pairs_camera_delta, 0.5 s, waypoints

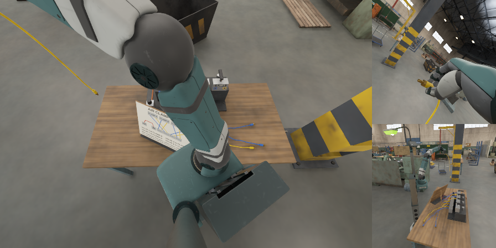R -539 -273 297, -47 24 85, -78 -56 -27, 9, tips 15 33 124, 23 56 125, 4 57 125. Base. Head -30 63. Camera 1811, 0 -45 -89

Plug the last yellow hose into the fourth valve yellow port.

position x=+1 y=-14 z=-28 rotation rx=+1.2 ry=-2.9 rz=+1.5 grip=-9 thumb thumb_x=+2 thumb_y=+25 thumb_z=-9 index index_x=-3 index_y=-16 index_z=-7 middle middle_x=+0 middle_y=-7 middle_z=-3 | base forward=+0 left=+0 turn_left=+0.0 | head pan=+0.1 tilt=+0.0
